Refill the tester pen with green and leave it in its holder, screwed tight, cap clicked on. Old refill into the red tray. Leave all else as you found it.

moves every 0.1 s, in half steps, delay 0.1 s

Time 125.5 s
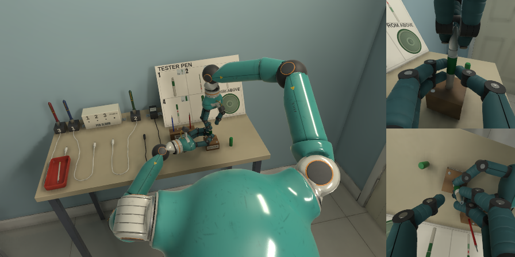C539 R511685486500600500424500435023t500482645i512525648m488521648e572611446 L508700485587507548548500412008t500514645i512489647m488488646e425716392

R497500501500394500500i500493499m500497499
R496500502500394500500i500492498m500491498
R495500501498396499500i500494499m500490498
R496500500498396499500
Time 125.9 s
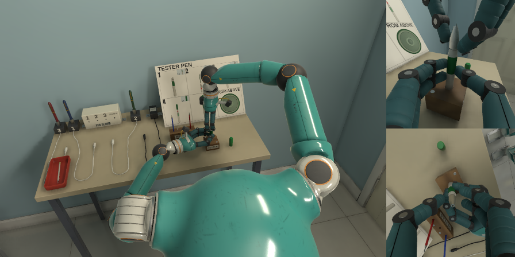C539 R510685486500600500505500400020t500482645i512519647m488520648e573615448 L509700485587507548548500412008t500513645i512489647m488488646e425716392

R497500498498394499500m500497499e501512505
R497500498498394499500
R495500497500394500500
R497502498500394500500
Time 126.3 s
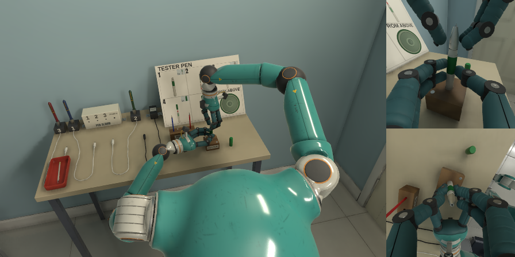C539 R509685486500600500575500434017t500482645i512517647m488517647e573618449 L509700485587507548548500413008t500513645i512489647m488488646e425716392

R499500497498394499500
R500500496498396499500
R500500496498394499500e505510503
R500500496498394499500
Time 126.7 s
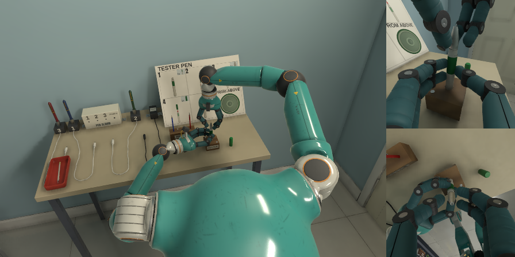C539 R509685485500600500600500498017t500482645i512517647m488517647e575622451 L509700485587507548548500412008t500513645i512489647m488488646e425716392

R500500496498394499500
R499500497499396502500
R501500498499396502500e508508502
R504500498498394499500
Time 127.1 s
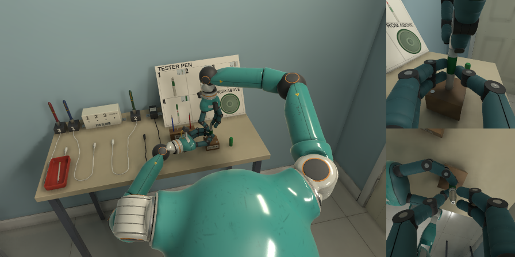C539 R509685485500600500571500570017t500482645i512517647m488517647e576624451 L509700485587507548548500412008t500513645i512489647m488488646e425716392

R504500498498394499500
R504502498498394499500
R504500500500396500500
R504500500500394500500e505506503
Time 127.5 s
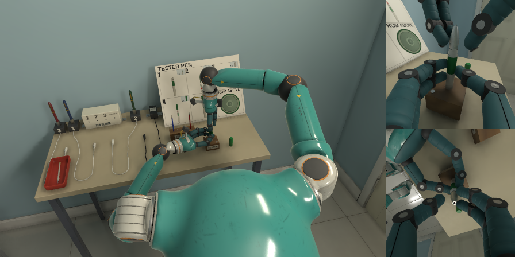C539 R510685484500600500489500599017t500482645i512517647m488517647e577627452 L509700485587507548548500413008t500513645i512489647m488488646e425716392

R503500502498394499500
R502498504498402499500
R502500501500438500500
hold
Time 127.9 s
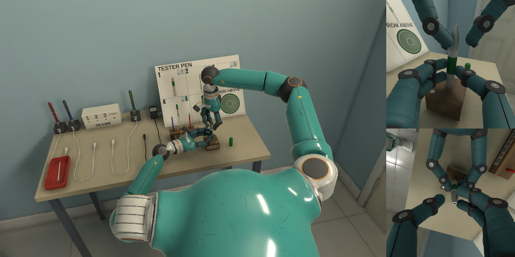C539 R511685485500600500432500573017t500482645i512517647m488517647e578629452 L509700485587507548548500413008t500513645i512489647m488488646e425716392

hold
hold
R497500501t500505500i500494500m500495500
hold
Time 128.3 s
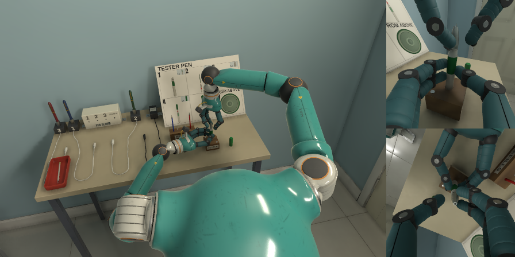C539 R511685484500600500429500571017t500483645i512517647m488517647e578629452 L509700485587507548548500412008t500513645i512489647m488488646e425716392

Rt500505500i500494500m500495500
Rt500505500i500494500m500495500
Rt500505500i500494499m500500499
Rt500505500i500494499m500500499
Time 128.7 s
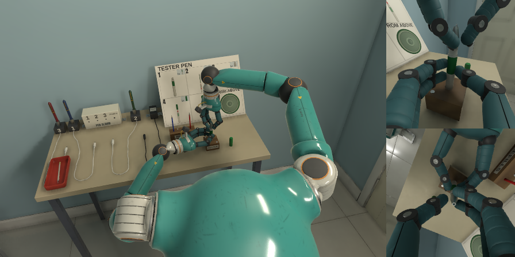C539 R511685485500600500429500571005t500489645i512510647m488512647e578629452 L509700485587507548548500412008t500514645i512489647m488488646e425716392

Rt500505500i500495499
Rt500502499i500498499m500495499
Rt500504497i500497498m500492498
R499500502500506500500t500505496i500496498m500491497
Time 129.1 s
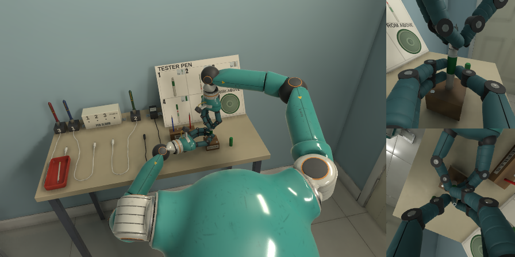C539 R511685484500600500429500571000t500492645i512506646m488512647e578629452 L509700485587507548548500412008t500514645i512489647m488488646e425716392

R497500501500544500500t500505498i500498499m500493498
R497500498500584500500t500504499i500499500e497488498
R497500498502600501500i500498499m500495498
R497500498502604501500t500504498
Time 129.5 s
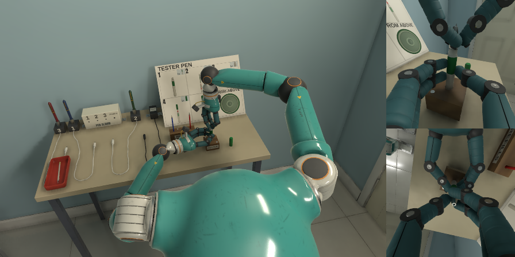C539 R510685484500600500465500594000t500492645i512505646m488511647e577627452 L509700485587507548548500412008t500514645i512489647m488488646e425716392

R497500501500606500500t500505497i500497498m500494498
R497500501500604500500t500506497i500496499e491482495
R497500501502606501500m500493498
R497500501502606501500i500497499
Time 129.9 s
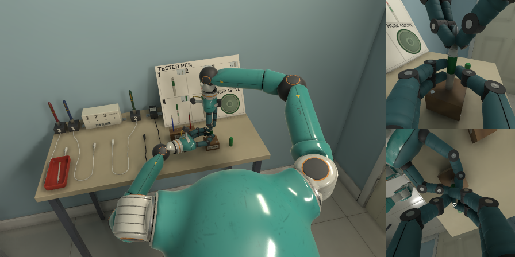C539 R509685484500600500552500586000t500493644i512504645m488510646e576624451 L509700485587507548548500412008t500514645i512489647m488488646e425716392

R498500503500606500500
R498502503500606500500t500506498
R499500502502604501500 Li500512496m500511496
R501500503502604501500e493484496
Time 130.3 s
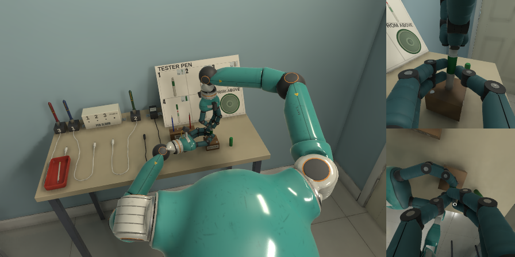C539 R509685485500600500595500532000t500493645i512503645m488510647e575623451 L509700485587507548548500412008t500514645i512489647m488488646e425716392

R501502503500606500500
R501502503500604500500
R502502504500604500500
R503502502500606500500e497484493
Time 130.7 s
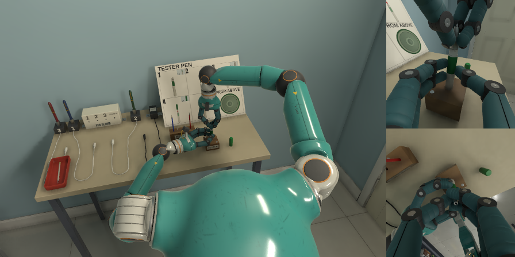C539 R509685486500600500589500455000t500494645i512502644m488507646e573620450 L509700485587507548548500412008t500514645i512489647m488488646e425716392

R504502500502606501500
R504502500502606501500
R505502499500604500500
R504500498500604500500e493480491
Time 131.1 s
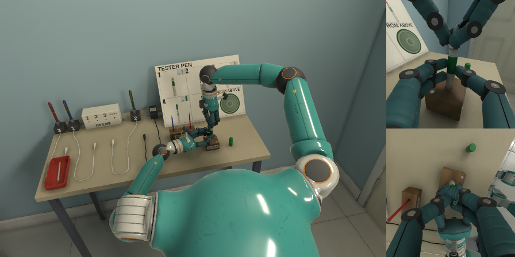C539 R510685487500600500529501404000t500493645i512501644m488506645e573616449 L509700485587507548548501412008t500514645i512489647m488488646e425716392

R505502496500606500500
R505502496500606500500
R506502494500606500500
R504502493500604500500
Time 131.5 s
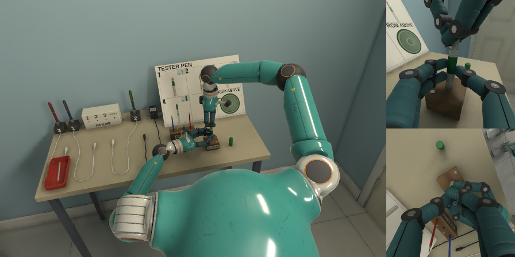C539 R510685487500600500452500412000t500494645i512501644m488505645e572612447 L509700485587507548548500412008t500514645i512489647m488488646e425716392

R502502492500606500500e492476486
R501502494500604500500
R500500493500604500500
R500500493502598501500
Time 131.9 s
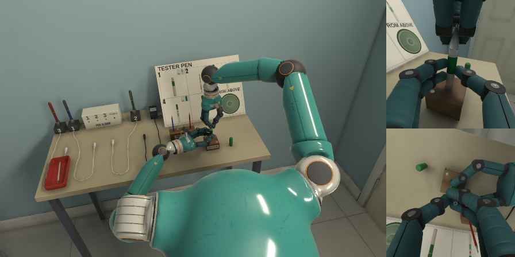C539 R511685486500600500401500483000t500494645i512501644m488506645e569608444 L509700485587507548549500413008t500514645i512489647m488488646e425716392

R500502496502562501500
R501502498500522500500
hold
Ri500499500
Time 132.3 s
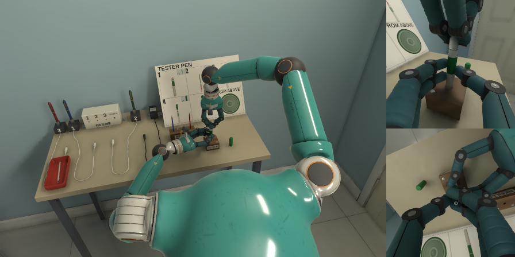C539 R511686485500600500401500511000t500495644i512502644m488506645e569606443 L509700485587507548548500413008t500514645i512489647m488488646e425716392

Rt500503499m500499500
Rt500500499i500503501m500501500
Rt500493501i500510502m500506501
Rt500489501i500514502m500510501
Rt500489501i500515502m500510501
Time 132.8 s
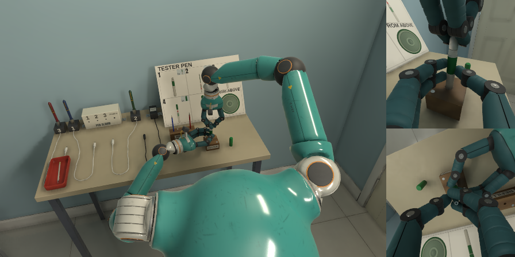C539 R511685485500600500401500510002t500489645i512506644m488510646e569606443 L508700485587507548549500413008t500514645i512489647m488488646e425716392

Ri500514502m500509501
Rt500497500i500514503m500508502
Ri500514504m500508502
R496502500500492500500i500514504m500508502
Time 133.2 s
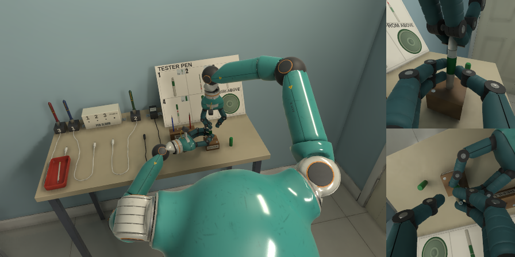C539 R512685485501600500401501511014t500482645i512513645m488514645e569606443 L508700485587507549549500413008t500513645i512489647m488488646e424716392

R495502501500456500500i500513504
R492502502499416502500i500513504m500508503
R492502502497396501500i500512503m500509503
R497502505498394499500i500499500m500504501
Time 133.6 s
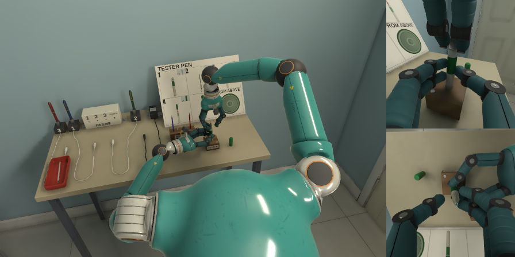C539 R511686486500600500413500450024t500482645i512525648m488521648e571609445 L509700485587507548548500413008t500513645i512489647m488488646e425716392

R497500505500396500500i500493498m500497499
R496500502500394500500i500492498m500495499e505514508
R497500501498394499500
R496500500498396499500 Li500513494
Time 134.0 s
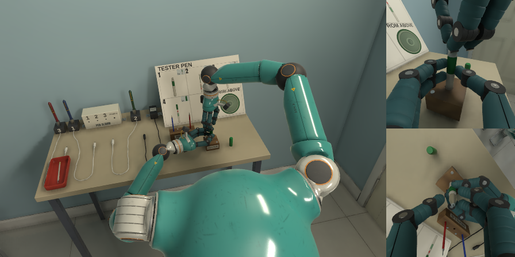C539 R510686486500600500466500406019t500482645i512518647m488518647e572613447 L509700485587507548548501412008t500513645i512489647m488488646e425716392

R496500502500396500500
R497500501500394500500i500499500
R497500498498394499500
R495500497498396499500e500512504
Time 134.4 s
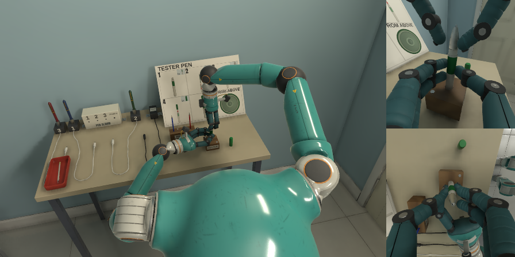C539 R509686486500600500553500415018t500482645i512517647m488517647e573618449 L509700485587507548548500412008t500514645i512489647m488488646e425716392

R497500498500396500500
R497500498500396500500
R498500496498394499500
R499502495498394499500
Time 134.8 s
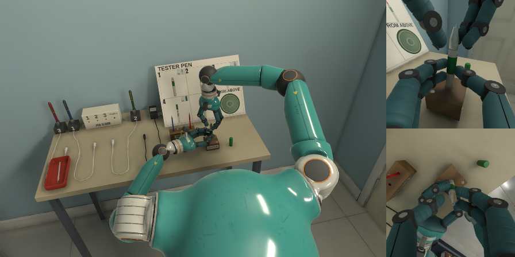C539 R509686486500600500598500479017t500482645i512517647m488517647e574621450 L509700485587507548548500412008t500514645i512489647m488488646e425716392

R500500496498396499500e502510504
R500500496498396499500
R500500496500394500500
R501500498500394500500
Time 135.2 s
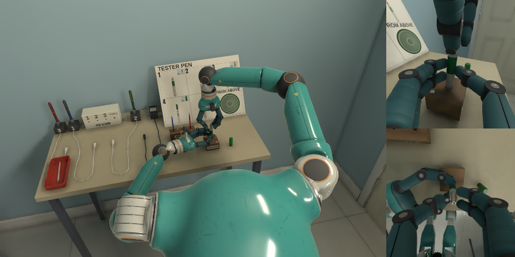C539 R509686485500600500589500546017t500482645i512517647m488517647e575624451 L509700485587507548548500413008t500514645i512489647m488488646e425716392

R503500499498394499500e506508501
R504502498498396499500
R502500497498394499500
R504500498498394499500
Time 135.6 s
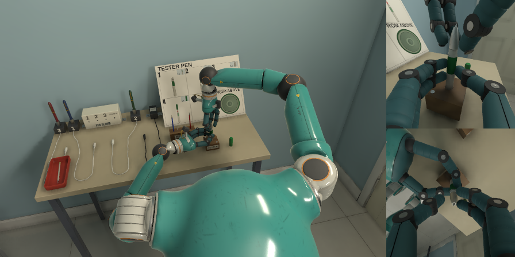C539 R510686484500600500518500598017t500482645i512517647m488517647e576626452 L509700485587507548548500413008t500514645i512489647m488488646e425716392

R504500500498394499500e506508501
R503500502498396499500
R503500502500396500500
R503502502500404500500
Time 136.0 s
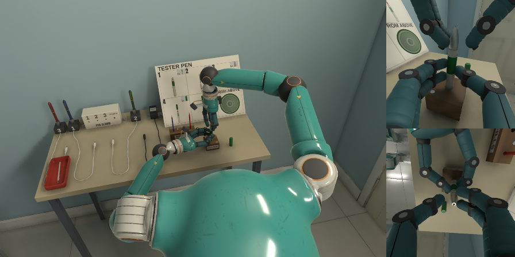C539 R510686484500600500451500587017t500482645i512517647m488517647e577628452 L509700485587507548548500413008t500514645i512489647m488488646e425716392

R502500501498438499500
hold
hold
R500500500500500500500
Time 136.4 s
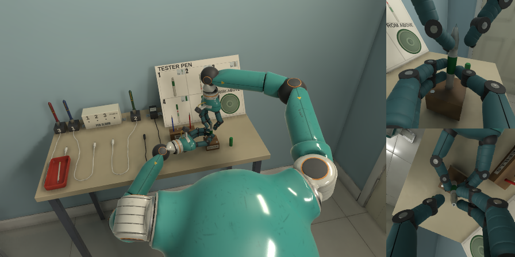C539 R511686485501600500429500570017t500482645i512517647m488517647e577630453 L509700485587507548548500412008t500514645i512489647m488488646e425716392

hold
Rt500504500i500496500m500495500
R500498500t500505500i500495500
Rt500505500i500495500m500494500
R500498500t500505500i500495500m500494500
Rt500505500i500495500m500499499
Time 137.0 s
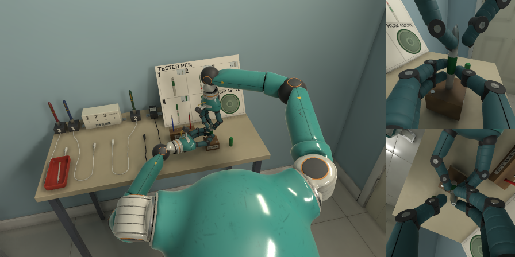C539 R511685485501600500429500570007t500488645i512511647m488512647e577629453 L509700485587507548548500412008t500514645i512489647m488488646e425716392

Rt500505500i500495500m500500499
Rt500505500i500495500
Rt500501499i500499499m500497499
Rt500504498i500498498m500493498
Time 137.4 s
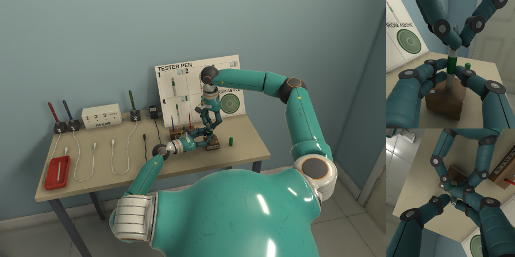C539 R511685485501600500429500570002t500492646i512508647m488513647e577629453 L509700485587507548548500413008t500514645i512489647m488488646e425716392

Rt500506496i500496497m500491497
R500500500500508500500i500496498
R498500499500544500500t500504498i500498499m500495498e501490498
R497500498502584501500
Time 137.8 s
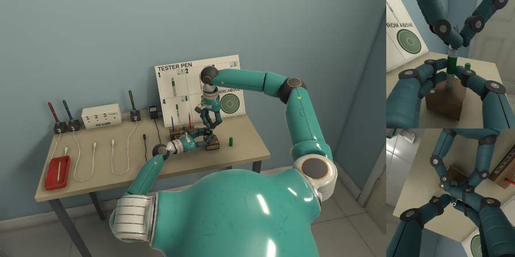C539 R511686485501600500434501575000t500492644i512506645m488511646e577629452 L509700485587507548548500412008t500514645i512489647m488488646e425716392

R497498498502602501500i500498500
R498500499502606501500
R497500501502604501500t500505498i500498499m500495498e492486498
R497500501500604500500i500498499m500494498
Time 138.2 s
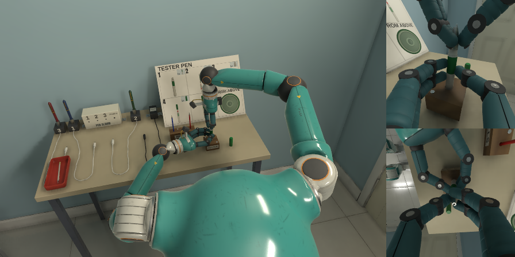C539 R510686484500600500505500600000t500492645i512505645m488511646e576626452 L509700485587507548548500412008t500514645i512489647m488488646e425716392

R496500500500604500500t500506498
R497502501502606501500
R498500503502606501500e497482493
R498500503502604501500i500497499m500494498
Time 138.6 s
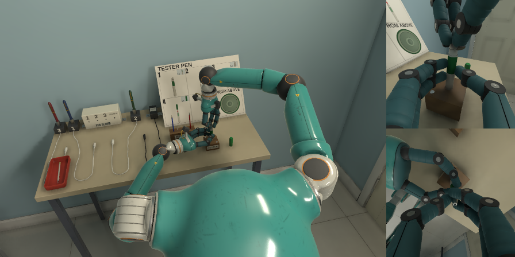C539 R509686485500600500574500567000t500493645i512505645m488510646e575623451 L509700485587507548548500412008t500514645i512489647m488488646e425716392

R498500503502606501500
R501500503500606500500
R501500503500606500500
R501500503502606501500
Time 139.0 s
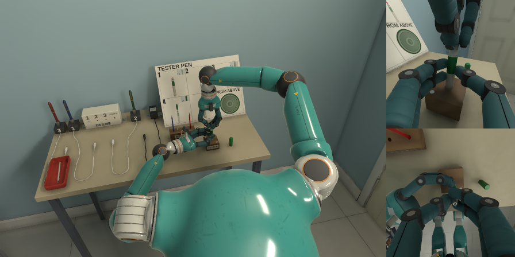C539 R509685486500600500600500493000t500493645i512504645m488510646e574621450 L509700485587507548548500412008t500514645i512489647m488488646e425716392

R502500501502606501500e497482493
R504500500500606500500
R504500500500604500500
R504502500500606500500
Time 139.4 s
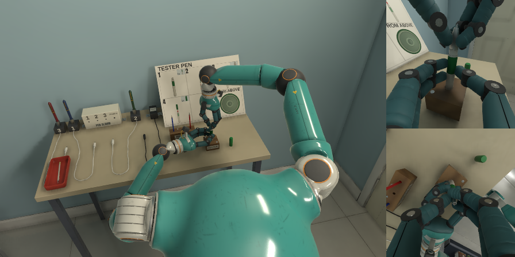C539 R509685486500600500564500423000t500492645i512503645m488509646e573618449 L509700485587507548548500412008t500514645i512489647m488488646e425716392

R504502498500604500500
R504500498502604501500e496478491
R504500498502606501500
R505500496500604500500
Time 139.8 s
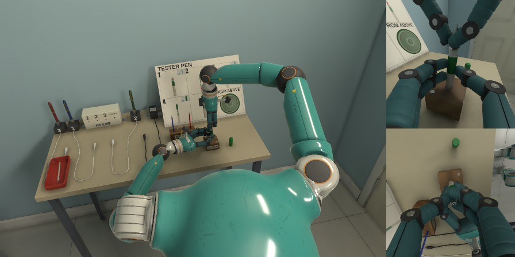C539 R510685487500600500490500401000t500492645i512503645m488509646e572614447 L509700485587507548548500413008t500514645i512489647m488488646e425717392

R505502496500606500500
R505502496500604500500
R503500495500604500500
R503500495500606500500e489474487
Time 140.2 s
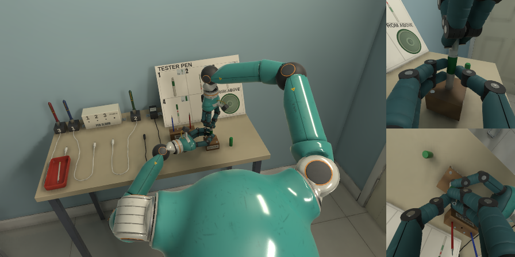C539 R511686486500600500422500438000t500492645i512503645m488509646e571611446 L509700485587507548548500412008t500514645i512489647m488488646e425716392

R501502494502606501500
R500500496502598501500
R501502498500560500500
R501500498500522500500
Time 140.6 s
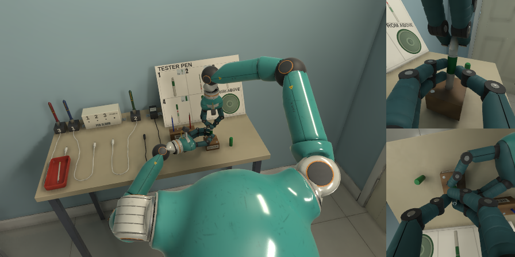C539 R511686485500600500400500509000t500494645i512503644m488509646e569606443 L509700485587507548548500413008t500514645i512489647m488488646e425716392

Rt500503499i500501501m500496499
hold
hold
Rt500500499i500503501m500498499
R500502500t500493500i500509501m500503499
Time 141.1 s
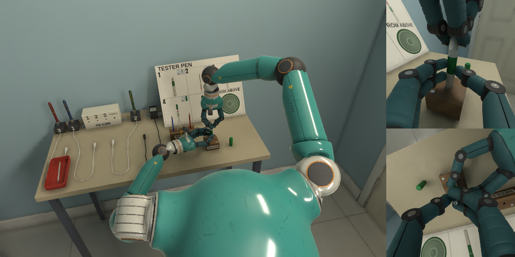C539 R511685485500600500401500510000t500493645i512504645m488510647e569606443 L509700485587507548548500412008t500514645i512489647m488488646e425716392

Rt500489501i500513502m500506500
Ri500513502m500506500
Ri500513502m500505500
Ri500512502
